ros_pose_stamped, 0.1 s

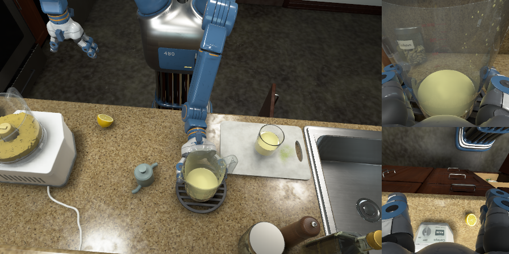R 380 -350 632, 0 0 -100, 0 100 0, 115, tips 0 -72 116, 15 70 117, -15 70 117. L 776 126 541, 98 17 -6, 17 -99 0, 102, tips 0 64 116, 15 -62 118, -16 -59 118. Camera 1063 86 1238, -55 0 -84, -7 100 4
right_pose: {position: {x: 0.3795, y: -0.3502, z: 0.6315}, orientation: {x: 0.000, y: -1.000, z: 0.000, w: 0.000}}
right_gripper: {position: 0.1146}
right_thumb: {thumb_x: 0.0000, thumb_y: -0.0716, thumb_z: 0.1157}
right_index: {index_x: 0.0152, index_y: 0.0704, index_z: 0.1174}
right_middle: {middle_x: -0.0152, middle_y: 0.0705, middle_z: 0.1174}
left_pose: {position: {x: 0.7756, y: 0.1265, z: 0.5412}, orientation: {x: -0.727, y: -0.063, z: -0.682, w: 0.057}}
left_gripper: {position: 0.1017}
left_thumb: {thumb_x: 0.0000, thumb_y: 0.0637, thumb_z: 0.1161}
left_index: {index_x: 0.0146, index_y: -0.0617, index_z: 0.1178}
left_middle: {middle_x: -0.0158, middle_y: -0.0595, middle_z: 0.1180}

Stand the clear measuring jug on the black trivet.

right_pose: {position: {x: 0.3791, y: -0.3502, z: 0.6318}, orientation: {x: 0.000, y: -1.000, z: 0.000, w: 0.000}}
left_pose: {position: {x: 0.7755, y: 0.1274, z: 0.5384}, orientation: {x: -0.726, y: -0.063, z: -0.682, w: 0.057}}
left_gripper: {position: 0.0868}
left_thumb: {thumb_x: 0.0000, thumb_y: 0.0405, thumb_z: 0.1184}
left_index: {index_x: 0.0156, index_y: -0.0465, index_z: 0.1199}
left_middle: {middle_x: -0.0139, middle_y: -0.0384, middle_z: 0.1190}
